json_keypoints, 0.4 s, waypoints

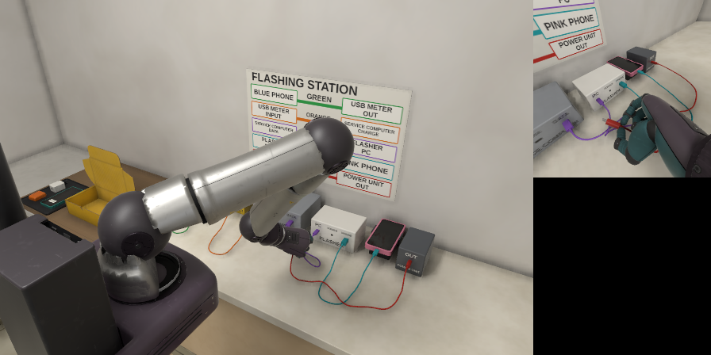R 561 -15 1000, 52 38 -77, 50 -86 -8, 0, tips 17 36 107, 19 56 107, 7 45 63, -10 43 57, -22 42 52. Base. Camera -258 -480 1723, 73 50 -47, 56 -83 -2
{"arm": {"points": [498.4, -60.5, 1091.9, 555.7, -6.8, 1000.6, 565.8, -24.1, 999.0], "thumb": [17.5, 36.0, 107.3], "index": [19.0, 55.9, 107.0], "middle": [6.6, 44.6, 63.3], "ring": [-10.3, 42.8, 56.8], "little": [-21.8, 41.7, 51.6]}, "base": [0.0, 0.0, 0.000]}

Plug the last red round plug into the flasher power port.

{"arm": {"points": [528.3, -76.3, 1091.2, 595.9, -44.8, 996.6, 599.9, -64.5, 995.0], "thumb": [18.3, 39.9, 104.6], "index": [19.8, 51.6, 104.5], "middle": [6.6, 44.6, 64.1], "ring": [-10.6, 42.4, 56.7], "little": [-21.2, 40.8, 51.9]}, "base": [0.1, 0.0, 0.000]}
